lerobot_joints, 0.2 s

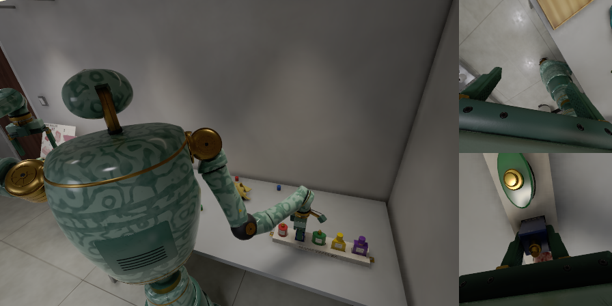R joints -24 8 76 90 63 -110 93, -23 -597 53, 0 -1 -100, -75 66 -1, 37. L joints 130 63 -112 94 152 -125 74, 430 391 504, 0 0 -100, 0 -100 0, 110. Torso joints 477. Base. Camera -648 -137 899, 84 -23 -49, -31 -95 -8
{"right_j1.pos": -23.6, "right_j2.pos": 8.4, "right_j3.pos": 75.8, "right_j4.pos": 89.9, "right_j5.pos": 62.6, "right_j6.pos": -110.4, "right_j7.pos": 93.2, "right_grip.pos": 33, "left_j1.pos": 129.8, "left_j2.pos": 62.8, "left_j3.pos": -112.1, "left_j4.pos": 94.5, "left_j5.pos": 151.7, "left_j6.pos": -125.4, "left_j7.pos": 74.2, "left_grip.pos": 100, "t1.pos": 477.2, "forward.pos": 0.0, "left.pos": 0.0, "turn_left.pos": 0.0}

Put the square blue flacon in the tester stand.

{"right_j1.pos": -23.6, "right_j2.pos": 8.4, "right_j3.pos": 75.8, "right_j4.pos": 90.1, "right_j5.pos": 62.6, "right_j6.pos": -110.5, "right_j7.pos": 93.3, "right_grip.pos": 24, "left_j1.pos": 129.9, "left_j2.pos": 62.8, "left_j3.pos": -112.1, "left_j4.pos": 94.5, "left_j5.pos": 151.7, "left_j6.pos": -125.4, "left_j7.pos": 74.2, "left_grip.pos": 100, "t1.pos": 477.0, "forward.pos": 0.0, "left.pos": 0.0, "turn_left.pos": 0.0}
